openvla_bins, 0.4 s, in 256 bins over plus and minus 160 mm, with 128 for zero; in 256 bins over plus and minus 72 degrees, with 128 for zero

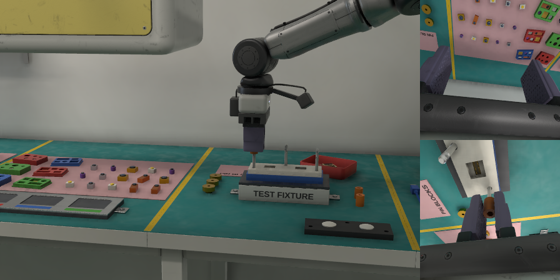R 88 9 1138, 0 98 22, -18 21 -96, 15. L -195 -186 1148, 0 98 22, -98 -4 18, 94. Base. Camera 369, 0 -97 -22

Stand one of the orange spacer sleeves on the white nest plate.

128 133 129 128 128 128 0 128 128 128 128 128 128 255 128 128 128
